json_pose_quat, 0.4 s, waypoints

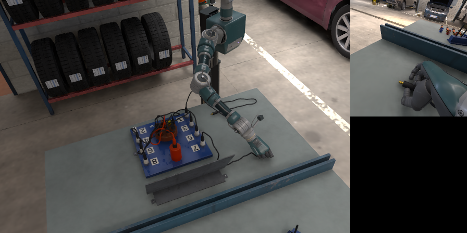R 683 -368 -14, 11 43 -90, 97 -24 0, 13, tips 17 27 106, 17 67 108, 6 43 74, -10 40 66, -22 39 59. Base. Camera 1241 -1347 1283, -59 43 -68, 65 75 -9
{"arm": {"position": [0.683, -0.368, -0.014], "rotation": [0.140, -0.768, -0.599, -0.178], "gripper": 0.013, "thumb": [0.017, 0.027, 0.106], "index": [0.017, 0.067, 0.108], "middle": [0.006, 0.043, 0.074], "ring": [-0.010, 0.040, 0.066], "little": [-0.022, 0.039, 0.059]}, "base": [0.000, 0.000, 0.000]}

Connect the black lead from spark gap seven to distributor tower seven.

{"arm": {"position": [0.684, -0.368, -0.026], "thumb": [0.017, 0.026, 0.106], "index": [0.016, 0.067, 0.108], "middle": [0.006, 0.044, 0.074], "little": [-0.021, 0.039, 0.059]}}
